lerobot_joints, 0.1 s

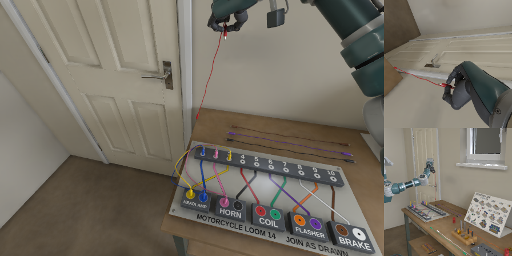R joints 102 17 -63 65 92 -67 -60, 687 60 1260, 68 8 -73, -10 100 2, 1, tips 16 34 107, 19 54 108, 6 45 62, -10 43 56, -22 41 51. Torso joints 665. Base. Camera 135 18 1390, 70 18 -69, 24 -97 0
{"j1.pos": 102.2, "j2.pos": 17.5, "j3.pos": -63.4, "j4.pos": 64.9, "j5.pos": 91.7, "j6.pos": -67.5, "j7.pos": -60.3, "grip.pos": 1, "thumb_x.pos": 16.3, "thumb_y.pos": 34.1, "thumb_z.pos": 106.9, "index_x.pos": 18.6, "index_y.pos": 54.3, "index_z.pos": 108.4, "middle_x.pos": 6.3, "middle_y.pos": 45.3, "middle_z.pos": 62.4, "ring_x.pos": -10.5, "ring_y.pos": 43.1, "ring_z.pos": 55.6, "little_x.pos": -21.8, "little_y.pos": 41.5, "little_z.pos": 50.6, "t1.pos": 664.6, "forward.pos": 0.0, "left.pos": 0.0, "turn_left.pos": 0.0}

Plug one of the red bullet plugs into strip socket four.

{"j1.pos": 99.7, "j2.pos": 26.2, "j3.pos": -62.2, "j4.pos": 73.9, "j5.pos": 93.7, "j6.pos": -68.7, "j7.pos": -60.1, "grip.pos": 0, "thumb_x.pos": 17.3, "thumb_y.pos": 45.1, "thumb_z.pos": 100.9, "index_x.pos": 20.6, "index_y.pos": 44.3, "index_z.pos": 102.4, "middle_x.pos": 6.3, "middle_y.pos": 45.5, "middle_z.pos": 62.4, "ring_x.pos": -10.7, "ring_y.pos": 43.4, "ring_z.pos": 55.3, "little_x.pos": -21.3, "little_y.pos": 41.2, "little_z.pos": 50.9, "t1.pos": 664.0, "forward.pos": -0.1, "left.pos": -0.1, "turn_left.pos": 0.0}
